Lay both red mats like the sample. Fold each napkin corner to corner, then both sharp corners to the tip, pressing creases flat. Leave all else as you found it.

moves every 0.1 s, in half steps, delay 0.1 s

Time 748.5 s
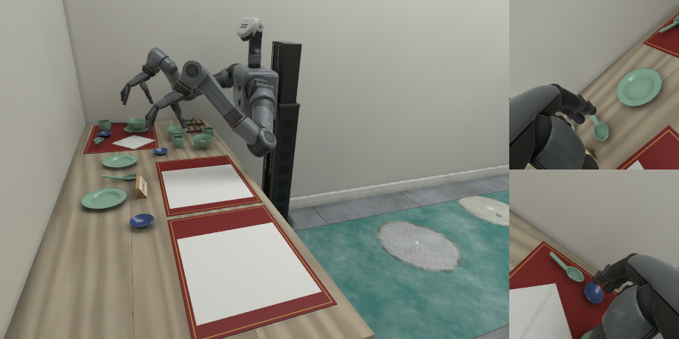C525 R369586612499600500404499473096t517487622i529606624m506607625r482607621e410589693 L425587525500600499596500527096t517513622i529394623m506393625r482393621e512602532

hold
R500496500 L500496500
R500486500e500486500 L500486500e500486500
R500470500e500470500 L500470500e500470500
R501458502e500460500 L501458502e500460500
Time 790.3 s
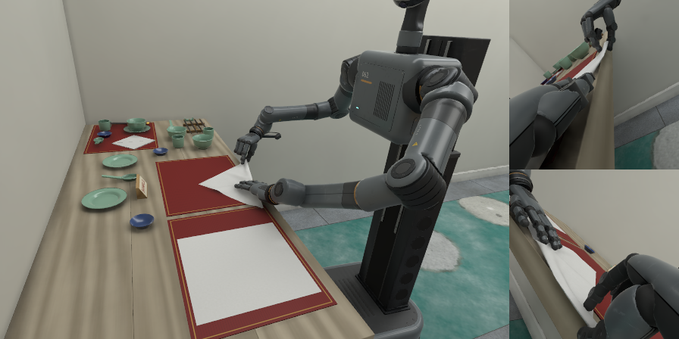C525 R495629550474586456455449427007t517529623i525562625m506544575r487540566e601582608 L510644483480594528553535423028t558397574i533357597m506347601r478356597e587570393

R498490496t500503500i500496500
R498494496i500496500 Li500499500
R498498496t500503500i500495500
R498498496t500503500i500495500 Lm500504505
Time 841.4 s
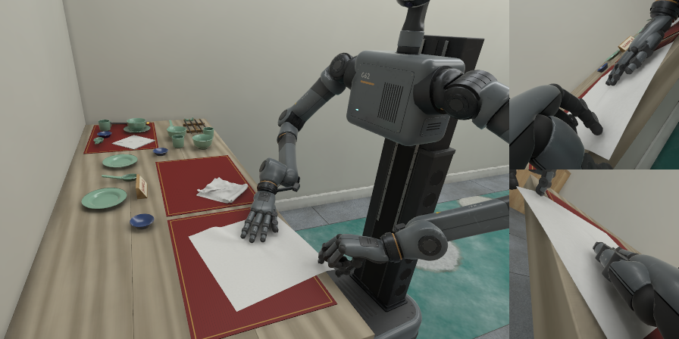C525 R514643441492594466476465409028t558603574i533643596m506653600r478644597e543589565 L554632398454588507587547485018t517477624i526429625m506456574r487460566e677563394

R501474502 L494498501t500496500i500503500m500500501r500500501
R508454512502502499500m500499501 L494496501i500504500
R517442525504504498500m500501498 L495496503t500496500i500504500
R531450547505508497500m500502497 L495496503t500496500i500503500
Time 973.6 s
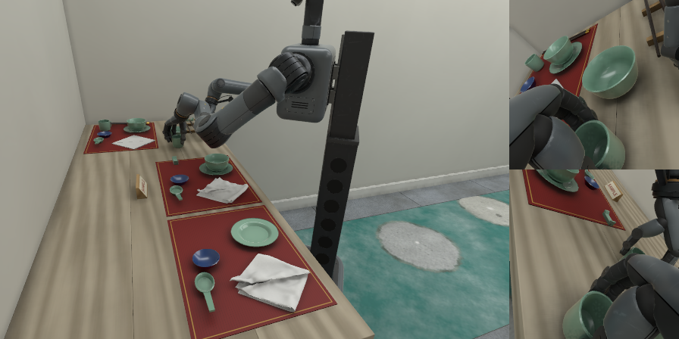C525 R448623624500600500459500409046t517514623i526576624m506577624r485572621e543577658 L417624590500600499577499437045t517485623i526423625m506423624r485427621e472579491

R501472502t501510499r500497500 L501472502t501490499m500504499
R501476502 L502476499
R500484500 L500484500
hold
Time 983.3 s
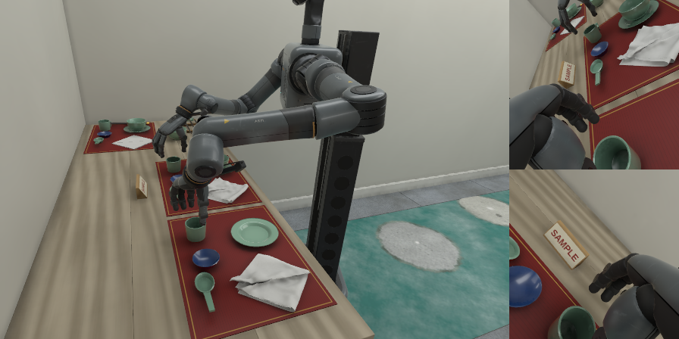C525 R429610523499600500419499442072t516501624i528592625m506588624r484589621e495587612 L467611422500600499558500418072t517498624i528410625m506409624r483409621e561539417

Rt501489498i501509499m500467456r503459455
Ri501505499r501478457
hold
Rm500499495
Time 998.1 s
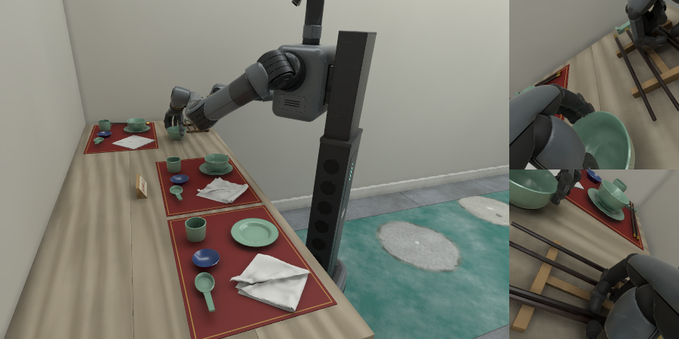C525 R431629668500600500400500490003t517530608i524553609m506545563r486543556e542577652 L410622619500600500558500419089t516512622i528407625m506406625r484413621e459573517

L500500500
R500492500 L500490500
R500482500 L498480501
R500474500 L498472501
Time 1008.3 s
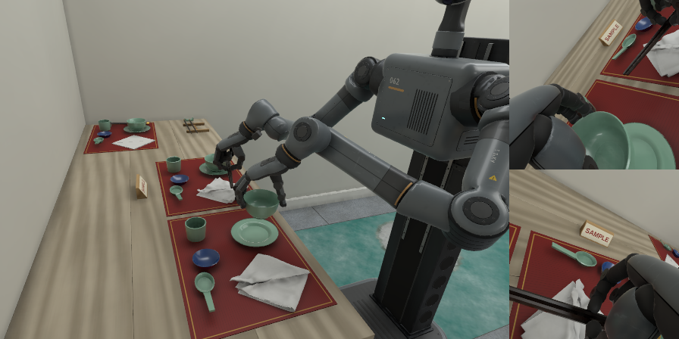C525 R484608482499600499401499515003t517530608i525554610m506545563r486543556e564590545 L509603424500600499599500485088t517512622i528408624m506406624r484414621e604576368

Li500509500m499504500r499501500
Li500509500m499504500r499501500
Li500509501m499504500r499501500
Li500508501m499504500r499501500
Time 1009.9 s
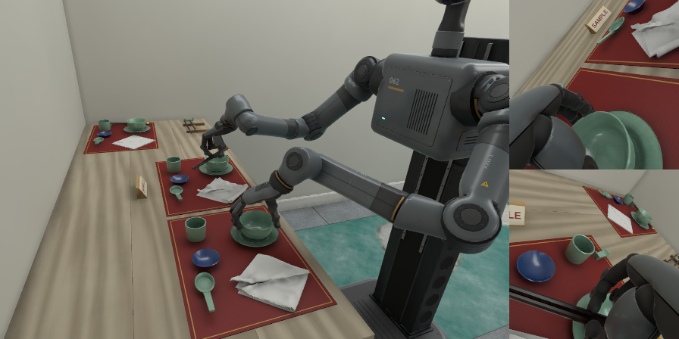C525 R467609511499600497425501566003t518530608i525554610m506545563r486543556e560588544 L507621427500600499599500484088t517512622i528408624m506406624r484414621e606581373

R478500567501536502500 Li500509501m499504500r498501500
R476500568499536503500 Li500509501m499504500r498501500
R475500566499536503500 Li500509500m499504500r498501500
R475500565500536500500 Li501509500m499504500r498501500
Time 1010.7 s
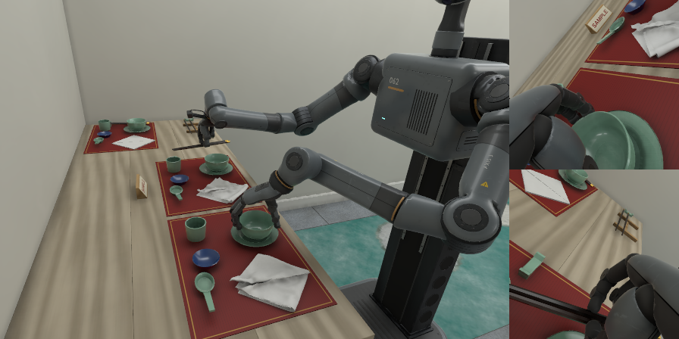C525 R455609540496600497471501596003t517530608i525554610m506545563r486543556e551582541 L507621426500600499599500484088t517511622i528408624m506406624r484414621e606581373

R473510561499534503500 Li500509501m499504500r498501500
R475534553499530503500 Li500509501m499504500r498501500
R482560540501522502500 Li500509501m499504500r498501500
R492580520 Li501509501m499504500r498501500
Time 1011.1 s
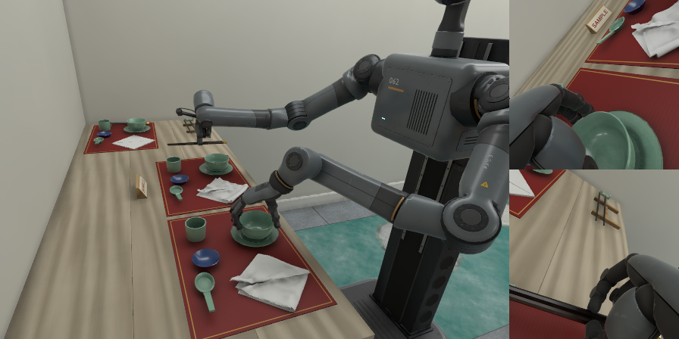C525 R449614553495600497494502600003t517530608i525554610m506545563r486543556e544576538 L507621427500600499599500484088t517512622i528408625m506406624r484414621e606581373

R498582505 Li501509501m499504500r498501500
R501562497500500500500 Li501509500m499504500r498501500
R501536497t501502499i500496498 L500500500t500493502i500505500m499502500r499501500
Rt500501500i500499500 Lt500499500i500501500m500501500r499500500
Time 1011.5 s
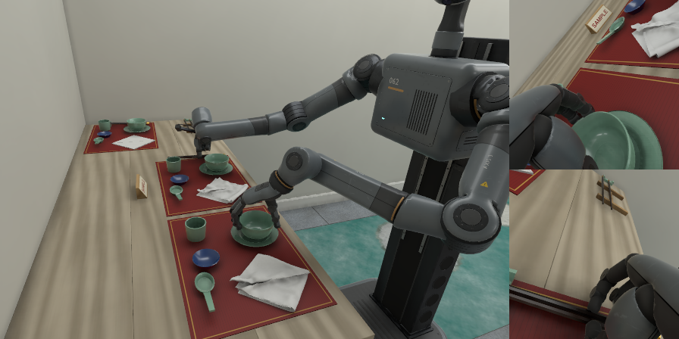C525 R448629554495600498497502600003t517530608i525554610m506545563r486543556e543576533 L507621427500600499599500484088t517512622i528408624m506406624r484414621e606581373

R502504499t500499500i500501500 Lt500501499i500499500m500499500r500499500
Rt500498500i500502500 Lt500501499i500498500m500498500r500498500
Rt500498499i500502499 Lt500502499i500498500m500497500r500497500
Rt500497500i500503500 Lt500503499i500497501m500497500r500497500
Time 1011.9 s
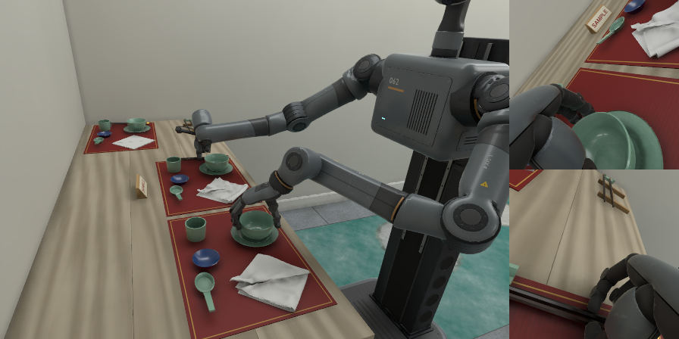C525 R448630554494600498497502600005t517528608i525555610m506545563r486543556e543576533 L507621427500600499599500484091t517513621i528406624m506405624r484413621e606581373

Rt500494500i501510500m500499503r500499503 Lt500508496i501490500m500490500r499489500
Rt500496500i501510500m500498507r500499505 Lt500510495i502484496m500484497r499483500
Rt500499500m500498507r500500506 Lt500507496r498482497
Rt500503500m500499507r500499506 Lt501501499r499486497
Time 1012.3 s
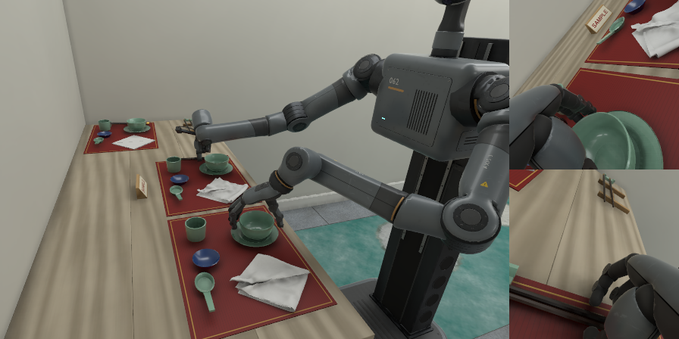C525 R448630554494600498497502600014t517523608i526565610m506544568r487541560e543576533 L507621427500600499599500484096t516522617i529393623m506392623r483398621e606581373

Rm500501505r500499505 Lt501498501
Rm500501504r500499504 Lt500497502
Lt500496502
hold
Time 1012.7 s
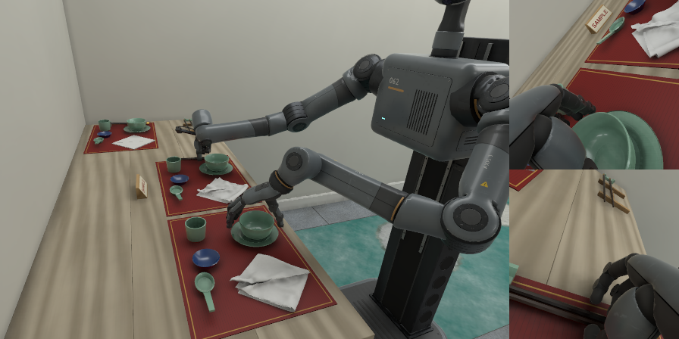C525 R448630554494600498497502600012t517526608i526566609m506544574r487541566e543576533 L507621427500600499599500484096t517520618i529393623m506388622r482388619e606581373

Lt500499501
R500496500 L500496500
R500486500 L500490500
R500470500 L500482500
R500450500 L500474500
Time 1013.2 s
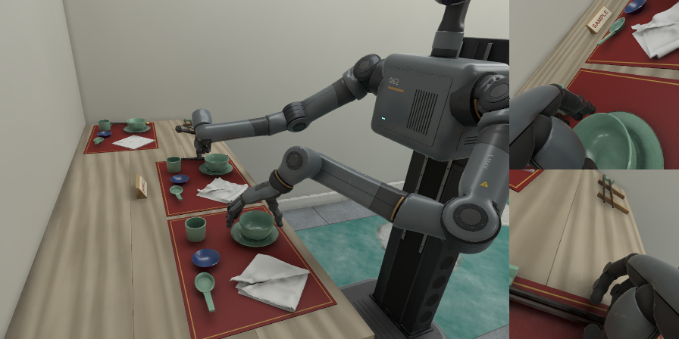C525 R448629554494600498497502600012t517526608i526566609m506544575r487541566e543576533 L507620427500600499599500484096t517518619i529393623m506388622r482388619e606581373

R500434500 L501470502
R501426502 L502468499
R501434502 L502470499
R500454500 L500476500
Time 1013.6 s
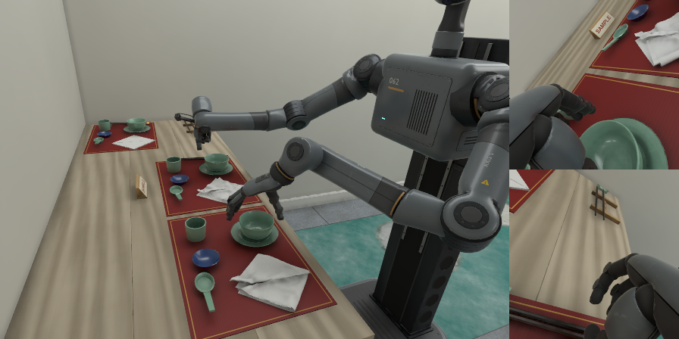C525 R448616554494600498497502600012t517526608i526566609m506544575r487541566e543575536 L507614427500600499599500484096t517518619i529393623m506388622r482388619e605580372

R500472500 L500484500
hold
R500498500
hold
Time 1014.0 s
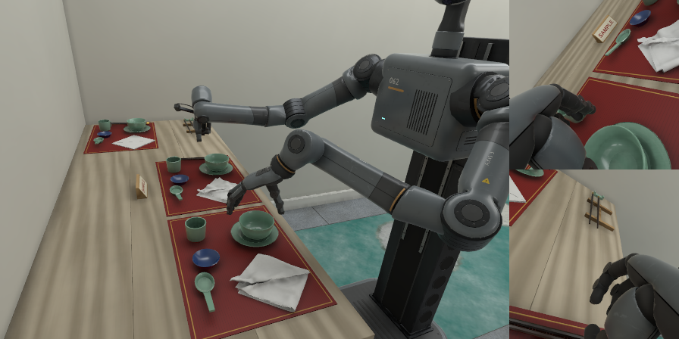C525 R448609554494600498497502600012t517526608i526566609m506544575r487541566e542573537 L507610427500600499599500484096t517518619i529393623m506388622r482388619e604579371

hold
Lm500501500
Lt500499501i500498499m500514501r500505501
Lt500497502i500499500m500539495r503531501
Lt500495502i500501500m500562470r505563480
Lt500495502i500501501m500552455r505563455
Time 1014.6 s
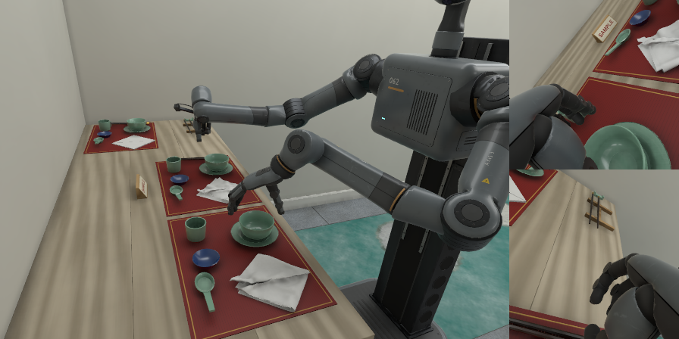C525 R448609554494600498497502600012t517526608i526566609m506544575r487541566e542573536 L507610427500600499599500484096t517518620i529393623m506404622r482397620e604579371

Lm500528461r502538450
hold
Lm500501494
Lm500500498r500500496
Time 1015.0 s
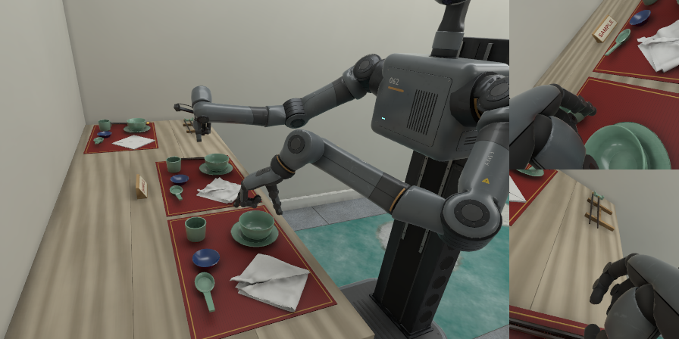C525 R448609554494600498497502600012t517526608i526566609m506544575r487541566e542573536 L507610427500600499599500484071t517513622i529396624m506456577r487460571e604579371

hold
Rt500497505i500507508
Rt499483514i501521515
Rt500469515i503533514
Rt500467509i502529506
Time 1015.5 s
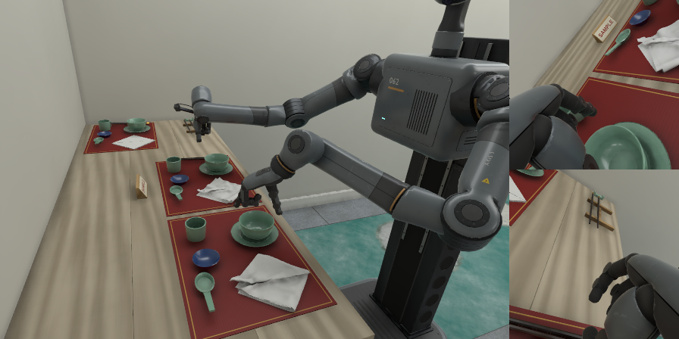C525 R448609554494600498497502600021t517522614i526575618m506544575r487541566e542573536 L507610427500600499599500484070t517513622i529396624m506456575r487460567e604579371

Rt501476501i502515500
Ri501506498
hold
hold
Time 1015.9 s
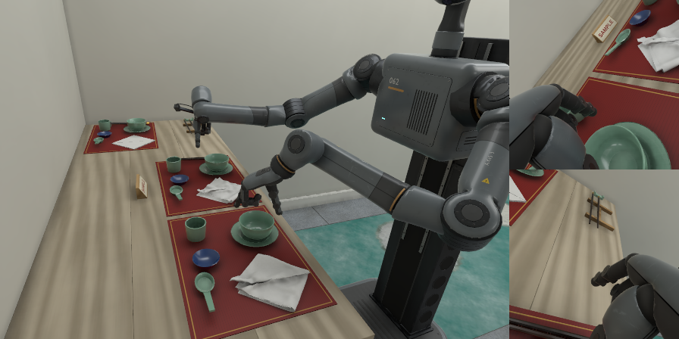C525 R448609554494600498497502600068t517489622i529603625m506544575r487541566e542573536 L507610427500600499599500484070t517513622i529396624m506456575r487460567e604579371

hold
R504500491500494500500e507504510 L498500483500492500500t500499500i500501500
R508500480500490500500e514512513 L496500466500484500500t499494502i499507501
R513498473500486500500e519518511 L496498448500474500500t500489501i499511500
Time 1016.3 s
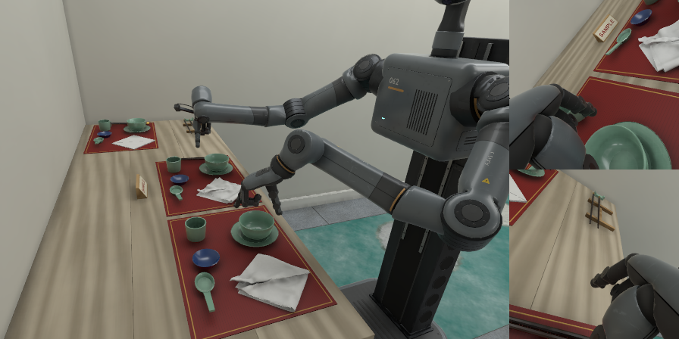C525 R449609554495600498495502600069t517487622i529601625m506544575r487541566e543574537 L507610425500600499599500486069t517512622i529397625m506456575r487460567e604579371

R515498468500482500500 L497498437500466500500t500486500i499509499
R517498462500480500500 L497500432500464500500t500487496
R519500459502478499500 L499500431500464500500t500488490i500506492e514500488
R519500459502478499500 L500500430500464500500t500488485i499511486e513498486
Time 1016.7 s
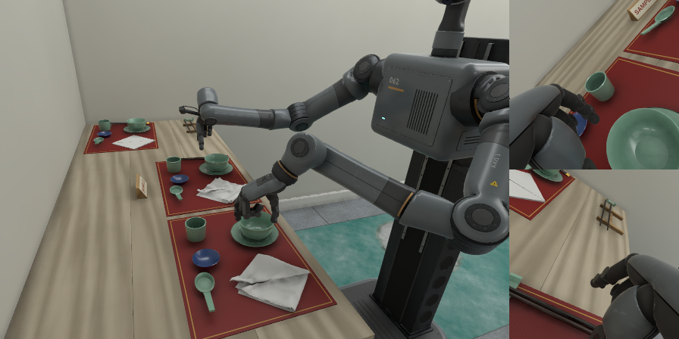C525 R452609547495600498483501598069t517487622i529601625m506544575r487541566e547578539 L506610413500600500600500509048t517498623i527410625m506456575r487460567e607579370

R518500457499476498500 L500500430498464501500t500492494i499508494
R518498455499476498500 L505500430498464501500t500496500i500504499m500500498r500500498
R520498456500476500500 L508498431500464500500t500498497i500501496m500500499r500500499
R520498456500476500500 L512498431500464500500t500500499i500500499
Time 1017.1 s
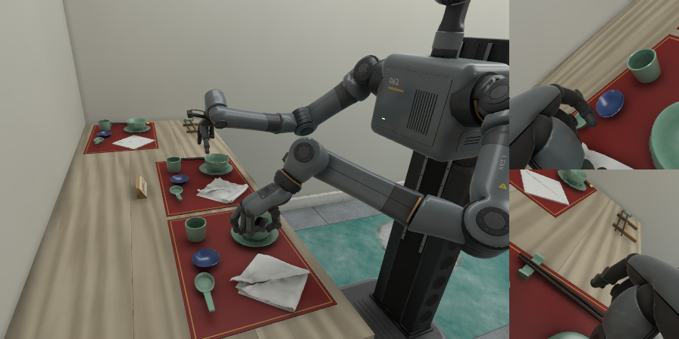C525 R456609537496600498466501594069t517487622i529601625m506544575r487541566e552583541 L507610398500600500593500536032t517486613i527420617m506456575r487460567e611579367

R518500455499476498500 L515498432500464500500t500498499i500502499m500501499r500500499
R516500456501476497500 L515500432497464499500t500500498i500501496m500500501r500500501
R517500458502478499500e513506509 L516500431497464499500t500500499i500501498
R517500458500478500500 L519500432500464500500t500501498i500498498m500500501
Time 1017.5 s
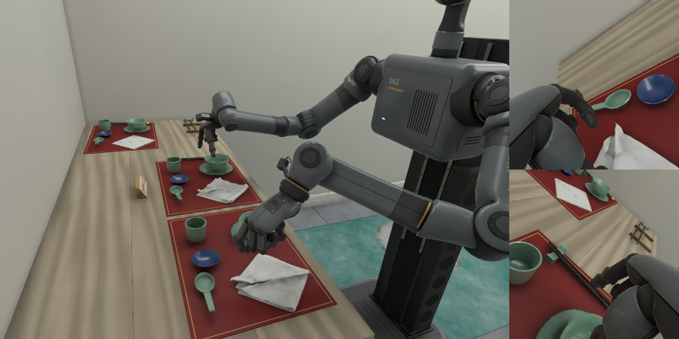C525 R461609528497600497449501586069t517487622i529601625m506544575r487541566e556586542 L510610383500600500580500560029t517485611i527422614m506456574r487460566e614580366

R517498458500476500500 L520498434500464500500t500501500i500499500e509496491
R516498456499476498500 L521500435499464498500t500498500i500503499m500500499r500500499e507494492
R516500456499476498500 L518498435499464498500t500501500i500499500m500501500r500501500
R516500456500476500500 L518500435500464500500t500498500i500502500m500500499r500500499
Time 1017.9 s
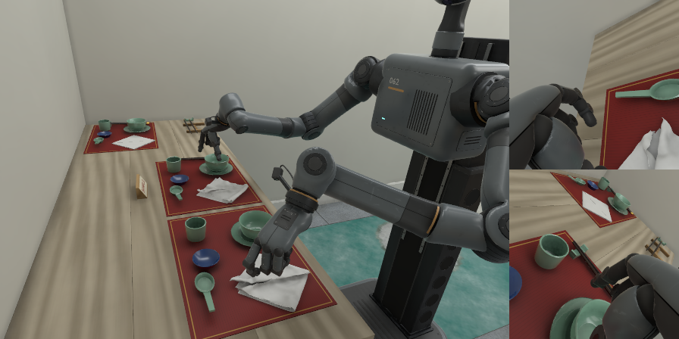C525 R464609518498600498435500576069t517487622i529601625m506544575r487541566e558587543 L515609368500600500561500579030t517485610i527422611m506456575r487460567e616580365

R518500455500478500500 L518500435498464501500t500496499i500503499m500500497r500500497
R518498457502478499500 L517500433498464501500t500494499i499506499m500500497
R518498457502476499500 L516498434499464498500i500504499m500500497r500500497
R520500456500476500500 L513498433499464498500t500504499i500497498m500500503r500500503
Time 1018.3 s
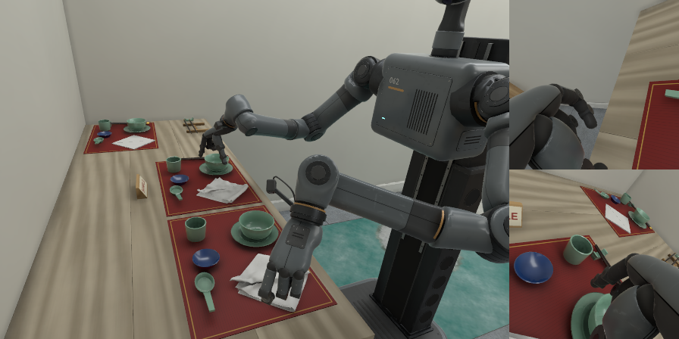C525 R468608509498600498423500563069t517487622i529601625m506544575r487541566e560588543 L519609354500600500537500593024t517481609i526425611m506456572r487460564e617580365

R520500456500476500500 L508498433500464500500e487488496
R521500458500476500500 L508500433500464500500
R521500458499476498500 L510500432498464501500
R523500457499476498500e503500505 L511498434498464501500
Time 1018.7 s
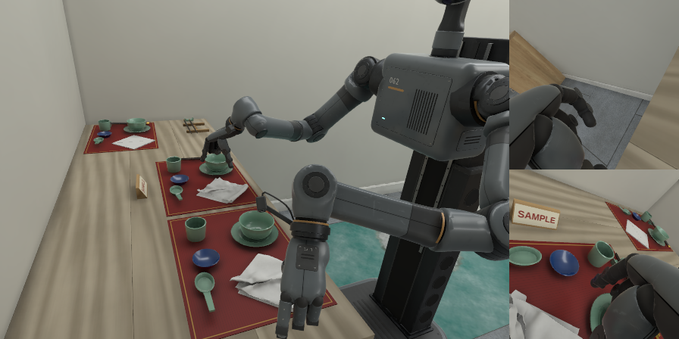C525 R473608500498600498412499548069t517487622i529601625m506544575r487541566e562589544 L522609339500600500511500599028t517485608i527423609m506456575r487460567e614578364

R523498457500478500500 L511498434500464500500
R524498459500478500500 L510498432500464500500
R524498459500476500500 L510500432499464498500
R521500462502478499500 L509500430497464499500
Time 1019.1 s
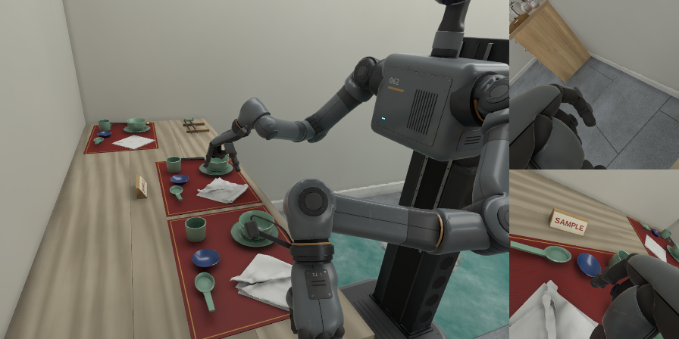C525 R478608490499600498405500532069t517487622i529601625m506544575r487541566e563590544 L524609324500600500483500599029t517485608i527422609m506456575r487460567e609575364

R518500469502482499500 L509498435498466501500
R516498474500486500500 L509498446500472500500
R514500479500488500500 L505498462500480500500
R508500489 L503498480498488501500
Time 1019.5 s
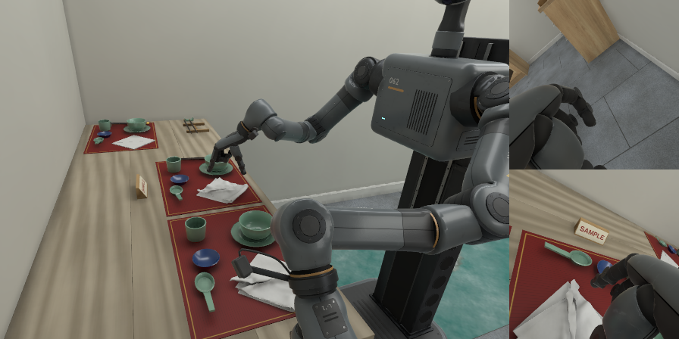C525 R483608483499600500402499518069t517487622i529601625m506544575r487541566e564590544 L527609311500600500459500591029t517485608i527422609m506456575r487460567e602570365

hold
L500500500
hold
hold
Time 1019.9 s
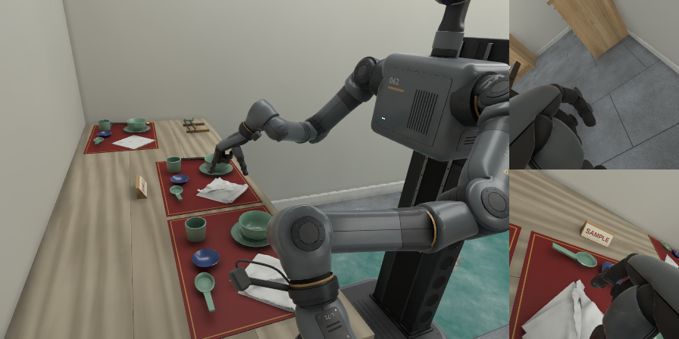C525 R484608482499600500401499516069t517487622i529601625m506544575r487541566e564590544 L527609308500600500455500589029t517485608i527422609m506456575r487460567e600568365

hold
B500500499
B498500494
B495500485
B492500474
L500498504 B489500465
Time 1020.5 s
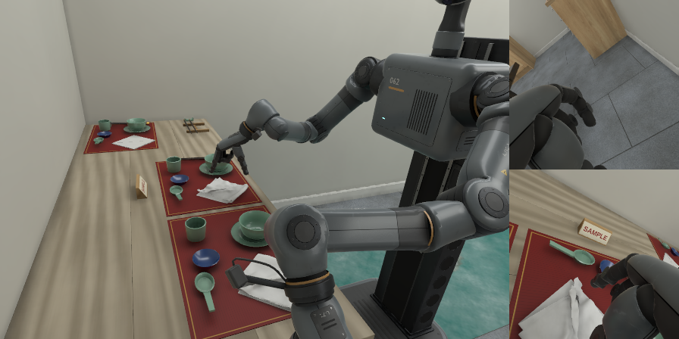C525 R484608485499600500402499517069t517487622i529601625m506544575r487541566e566590546 L525609310500600500456500590029t517485608i527422609m506456575r487460567e599568366

B486501458
R502500504 L499498503 B483501451
B481501445
L501498502 B479501439
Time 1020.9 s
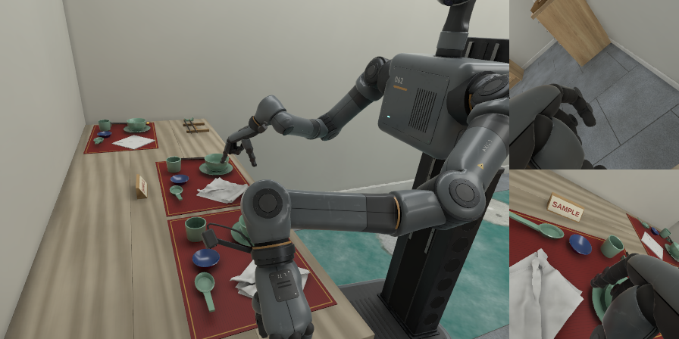C525 R493608506499600500404499529069t517487622i529601625m506544575r487541566e581590556 L511609328500600500468500595029t517485608i527422609m506456575r487460567e591568374

B477501434
B475502428
R501498502 L501498502500502500500 B474502424
B473502422
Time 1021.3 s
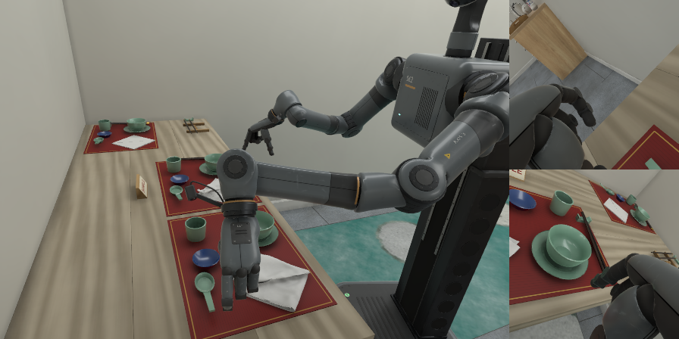C525 R511608537499600500412499548069t517487622i529601625m506544575r487541566e608590568 L494609358500600500487500599029t517485608i527422609m506456575r487460567e582568388

B473502420
B473502419
R502500499 B472502418
B472502418
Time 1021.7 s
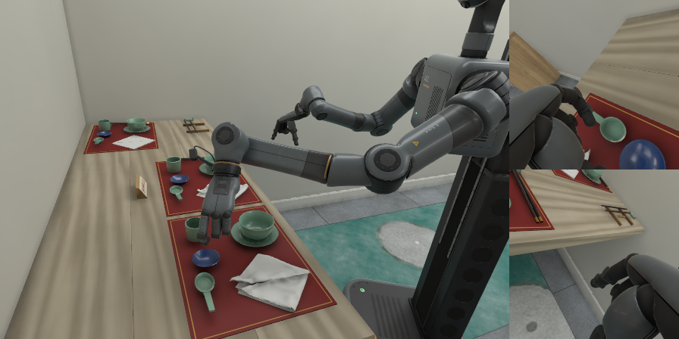C525 R542608568499600500426499567069t517487622i529601625m506544575r487541566e643590576 L482609400500600500512500599029t517485608i527422609m506456575r487460567e574568407

B473502420
B474502424
B475502429
B477502433
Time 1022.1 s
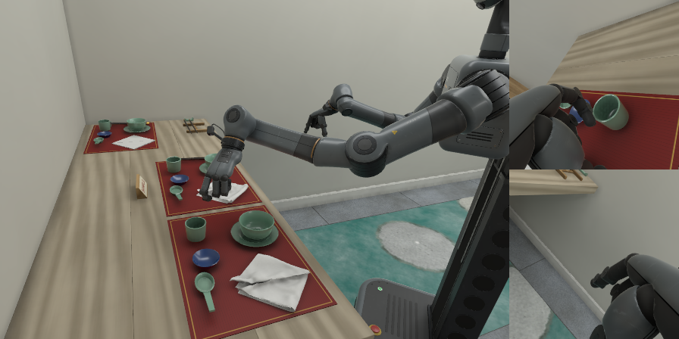C525 R579608592499600500445499583069t517487622i529601625m506544575r487541566e680590575 L480609443500600500536500593029t517485608i527422609m506456575r487460567e572568428

B479502439
L499500498 B481502445
R497500499 B483501452
B485501459
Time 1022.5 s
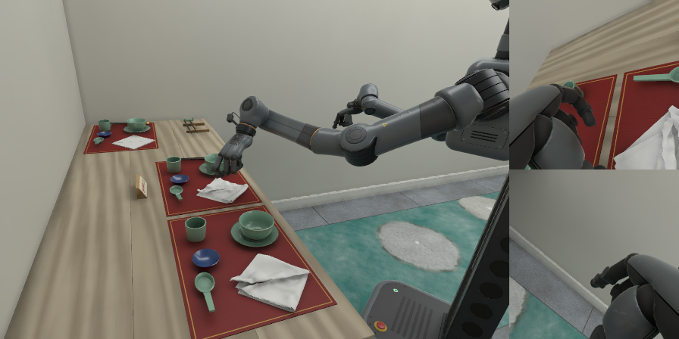C525 R612608604499600500461499592069t517487622i529601625m506544575r487541566e707590568 L486609476500600500553500585029t517485608i527422609m506456575r487460567e573568444

L498502496 B488501466
B492501474
R497500499 L499500498500498500500 B495501483
L498502496 B497501491
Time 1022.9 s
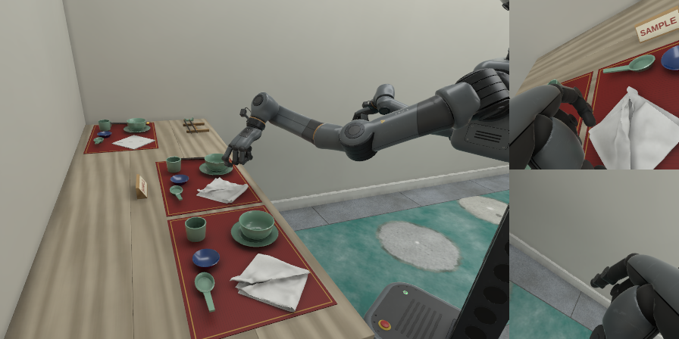C525 R631608607499600501471499596069t517487622i529601625m506544575r487541566e722590561 L493609493500600500562500579029t517485608i527422609m506456575r487460567e575568452

B502501496
L499500498 B508501497
B516501494
B524500490
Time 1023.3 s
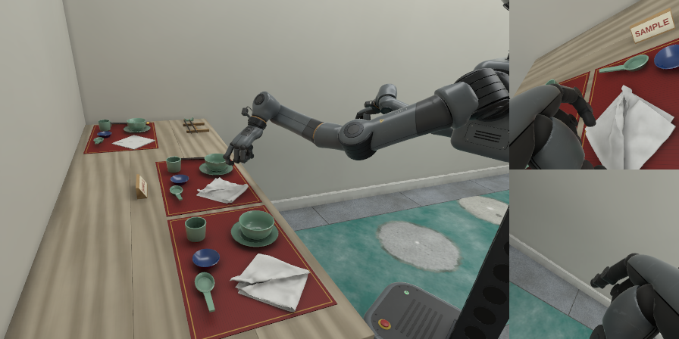C525 R632608608499600501473499596069t517487622i529601625m506544575r487541566e722590561 L493608495500600500562500579029t517485608i527422609m506456575r487460567e575568454

B531500486
B538500482
B544499482
B550499479
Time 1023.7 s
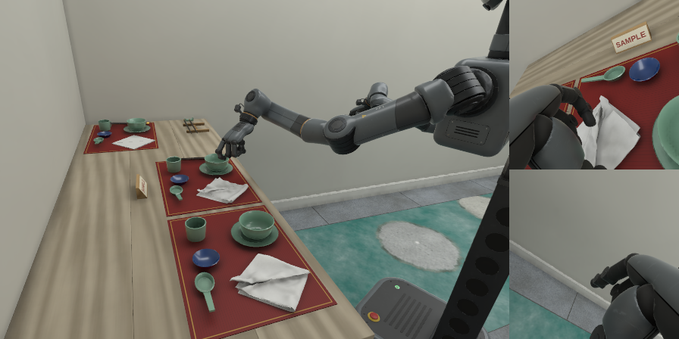C525 R626608618499600501475499597069t517487622i529601625m506544575r487541566e715590570 L484609509500600500564500577029t517485608i527422609m506456575r487460567e565568465

L499502503 B555499479
B560499479
B564498477
L499500503 B567498476
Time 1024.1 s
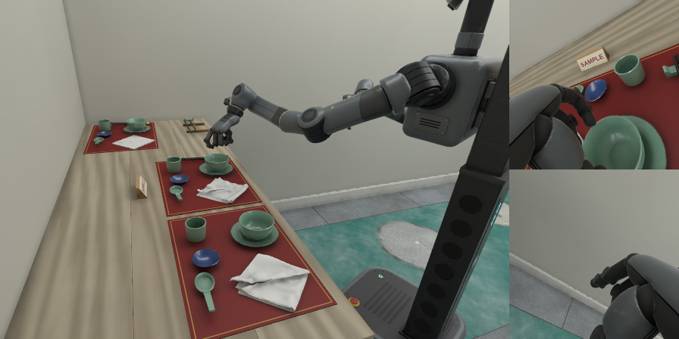C525 R617608638499600501480499598069t517487622i529601625m506544575r487541566e704590585 L470609536500600500567500574029t517485608i527422609m506456575r487460567e549568488

B570498477
B570498478
B571497477
B572497477
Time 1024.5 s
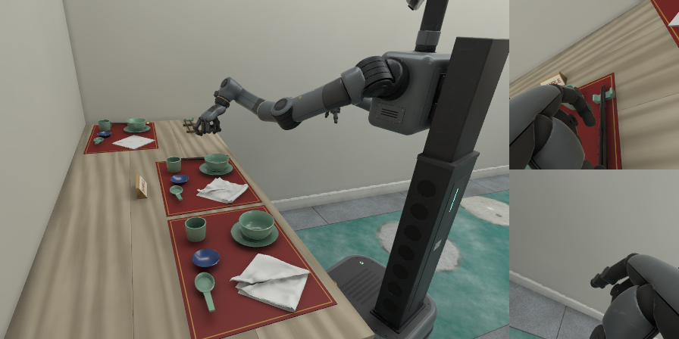C525 R608608664499600501486499599069t517487622i529601625m506544575r487541566e691590605 L454609572500600500572500569029t517485608i527422609m506456575r487460567e530568519

B571498480
B569498483
L498500496 B566498482
L500498496 B563498482
